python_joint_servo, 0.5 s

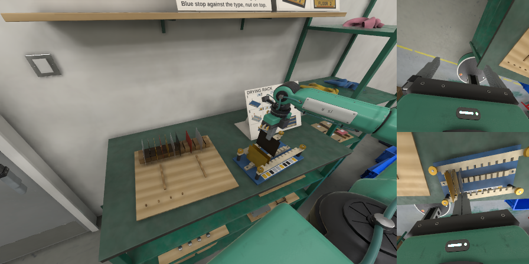R joints 83 98 -82 110 -89 90 15, 403 -594 183, 1 0 -100, -5 -100 0, 0. L joints 98 55 -86 107 98 -98 53, 552 287 264, 0 0 -100, 0 -100 0, 110. Torso joints 620. Base. Head -32 38. Camera 126 -47 623, 67 -41 -62, -53 -85 0
right.servo_j([1.451, 1.714, -1.432, 1.919, -1.550, 1.576, 0.259])
right.gripper.move(0.000)
left.servo_j([1.713, 0.962, -1.508, 1.868, 1.703, -1.717, 0.919])
left.gripper.move(0.110)
torso.move(0.620)
base.move(0.000, 0.000, 0.000)
head.move(-0.555, 0.667)

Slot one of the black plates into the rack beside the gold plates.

right.servo_j([1.432, 1.717, -1.470, 1.919, -1.566, 1.524, 0.255])
left.servo_j([1.713, 0.963, -1.508, 1.869, 1.702, -1.717, 0.919])
